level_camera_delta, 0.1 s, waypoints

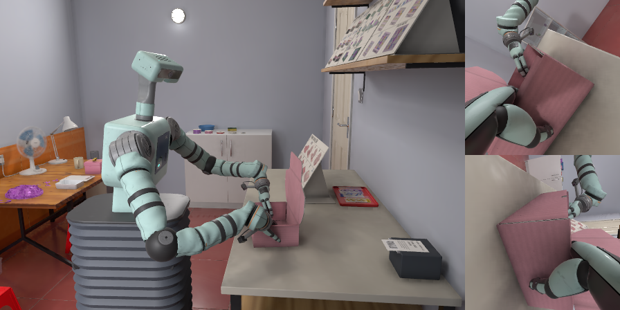R 150 540 1185, 60 79 11, 3 -16 99, 7, tips 15 37 104, 17 56 104, 4 57 105. L 138 545 1427, 25 96 -15, -4 17 99, 10, tips 12 -37 103, 18 -59 105, 3 -60 104. Base. Camera 573, 0 20 98, 100 2 0

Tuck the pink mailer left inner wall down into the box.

R501506501498500498494t500510496i500498499m500499499 L501500495508501501490t505477488i500512497m500503499 B500501500
